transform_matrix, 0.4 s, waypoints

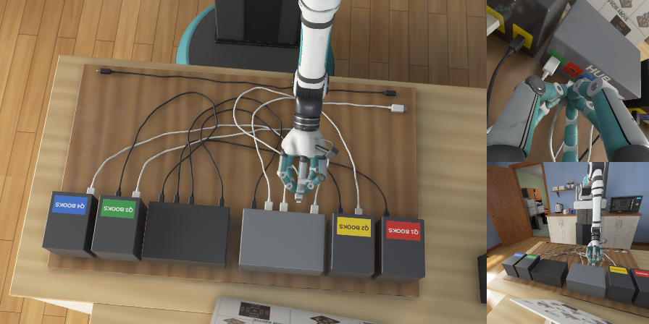R 691 139 77, 80 0 -60, -20 -94 -27, 12, tips 0 -13 143, 10 -4 142, 6 9 142, -5 17 144, -14 -11 144. Base. Camera 1075 31 1412, -31 -2 -95, -7 100 0
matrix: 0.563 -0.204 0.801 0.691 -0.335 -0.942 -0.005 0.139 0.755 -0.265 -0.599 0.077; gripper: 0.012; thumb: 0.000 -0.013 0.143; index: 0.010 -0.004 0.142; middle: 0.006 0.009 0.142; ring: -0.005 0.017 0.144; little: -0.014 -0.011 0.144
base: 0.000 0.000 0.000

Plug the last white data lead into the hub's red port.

matrix: 0.564 -0.203 0.801 0.703 -0.335 -0.942 -0.003 0.139 0.755 -0.267 -0.599 0.067; gripper: 0.016; thumb: 0.000 -0.017 0.145; index: 0.013 -0.004 0.144; middle: 0.009 0.012 0.144; ring: -0.008 0.012 0.143; little: -0.014 -0.004 0.143
